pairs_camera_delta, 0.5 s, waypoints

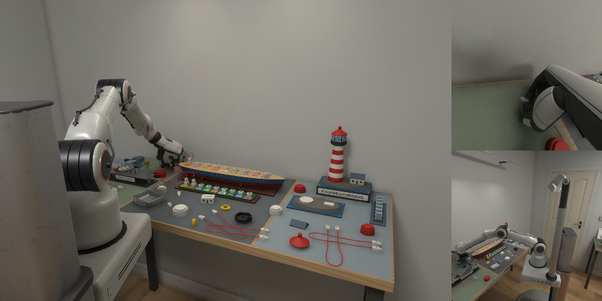R -276 85 1597, -6 89 46, 91 -14 39, 0, tips 24 50 154, 26 81 156, 9 62 105, -14 57 93, -30 56 84. Base. Camera 534, -2 -96 -29

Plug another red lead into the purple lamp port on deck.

position x=+0 y=+0 z=+0 thumb thumb_x=+1 thumb_y=+5 thumb_z=-2 index index_x=+1 index_y=-5 index_z=-2 middle middle_x=+0 middle_y=+0 middle_z=-9 ring ring_x=+0 ring_y=+0 ring_z=-8 little little_x=+1 little_y=+2 little_z=-7 | base forward=+0 left=+0 turn_left=+0.0
